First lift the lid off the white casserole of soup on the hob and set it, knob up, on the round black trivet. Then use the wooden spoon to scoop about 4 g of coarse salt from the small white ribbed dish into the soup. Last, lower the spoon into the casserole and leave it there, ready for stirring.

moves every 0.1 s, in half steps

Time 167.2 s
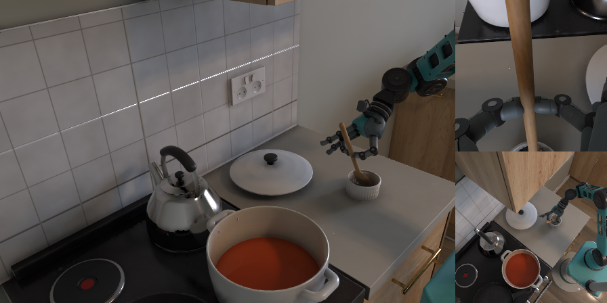C530 R571636473438559447434498575004t500488607i519573619m500507609r481565622

R534492525491500508500
R529492522493500510500
R508502506501500499500
R486516485513500485500
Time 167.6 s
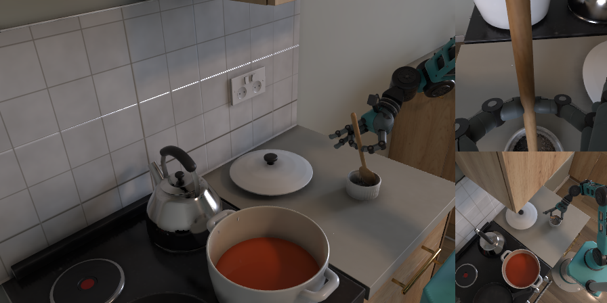C530 R577635477436553445434497575004t500488607i519573619m500507609r481565622

R473526473521500475500
R471532472524500473500
R471534472525500471500
R473536473527500473500
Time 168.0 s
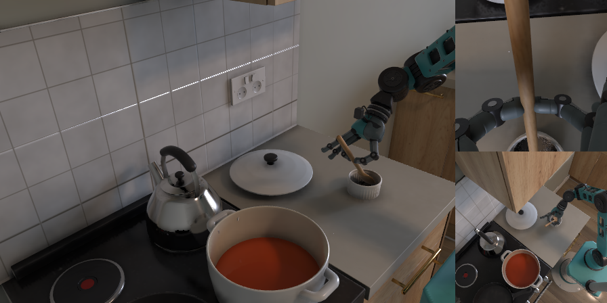C530 R570641472448573456433498575004t500488607i519573619m500507609r481565622

R477536475527500473500
R481536479527500473500
R486526485522500477500
R492516491519500480500
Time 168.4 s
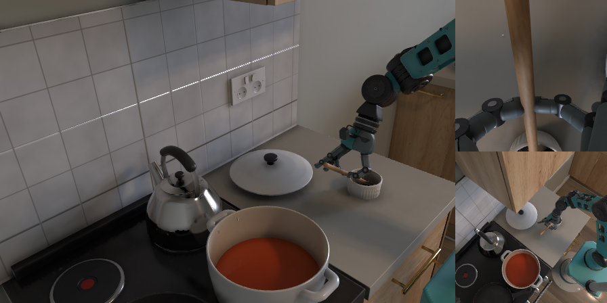C530 R567648468462587469433497574004t500488607i519573619m500507609r481565622

R493508495516500482500
R493506495515500484500
R492506494516500482500
R492508491518500481500
